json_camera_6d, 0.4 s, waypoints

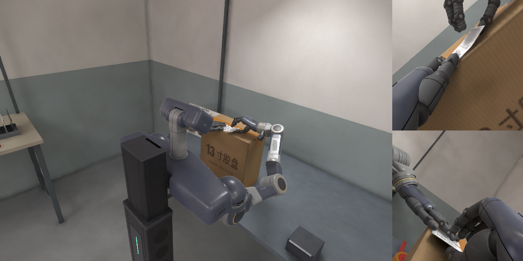R 219 -13 1367, -63 34 70, -49 -87 -2, 21, tips 15 28 123, 21 65 126, 4 64 125, -12 65 121, -28 66 109. L 99 39 1438, 34 70 63, -76 60 -24, 30, tips 57 -104 74, 27 -144 96, 5 -154 101, -17 -145 97, -40 -123 85. Base. Camera 996, 2 -89 -46
{"right": {"position": [0.219, -0.013, 1.367], "rotation": [-0.604, 0.357, -0.713, -0.491, -0.871, -0.020], "gripper": 0.021, "thumb": [0.015, 0.028, 0.123], "index": [0.021, 0.065, 0.126], "middle": [0.004, 0.064, 0.125], "ring": [-0.012, 0.065, 0.121], "little": [-0.028, 0.066, 0.109]}, "left": {"position": [0.099, 0.039, 1.438], "rotation": [0.546, 0.399, -0.736, -0.764, 0.598, -0.243], "gripper": 0.030, "thumb": [0.057, -0.104, 0.074], "index": [0.027, -0.144, 0.096], "middle": [0.005, -0.154, 0.101], "ring": [-0.017, -0.145, 0.097], "little": [-0.040, -0.123, 0.085]}, "base": [0.000, 0.000, 0.000]}

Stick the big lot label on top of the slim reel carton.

{"right": {"position": [0.266, -0.002, 1.321], "rotation": [-0.607, 0.353, -0.712, -0.486, -0.874, -0.019], "gripper": 0.031, "thumb": [0.017, 0.018, 0.125], "index": [0.021, 0.065, 0.126], "middle": [0.003, 0.065, 0.125], "ring": [-0.012, 0.065, 0.121], "little": [-0.028, 0.067, 0.109]}, "left": {"position": [0.104, 0.044, 1.435], "rotation": [0.543, 0.398, -0.740, -0.772, 0.583, -0.252], "gripper": 0.029, "thumb": [0.057, -0.103, 0.074], "index": [0.027, -0.142, 0.099], "middle": [0.004, -0.153, 0.103], "ring": [-0.018, -0.144, 0.098], "little": [-0.040, -0.123, 0.085]}, "base": [0.000, 0.000, -0.001]}
